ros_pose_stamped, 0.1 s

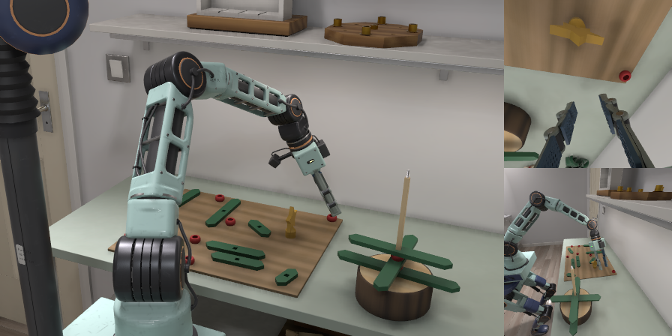R 648 -139 108, 23 -40 -89, 87 49 0, 44. Base. Camera -661 -467 746, 85 36 -38, 39 -92 2
pose: {position: {x: 0.6483, y: -0.1391, z: 0.1081}, orientation: {x: 0.493, y: 0.837, z: -0.120, w: 0.205}}
gripper: {position: 0.0439}
base: {forward: 0.0000, left: 0.0000, turn_left: 0.000}

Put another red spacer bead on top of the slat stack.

pose: {position: {x: 0.6955, y: -0.1254, z: 0.0941}, orientation: {x: 0.481, y: 0.841, z: -0.120, w: 0.216}}
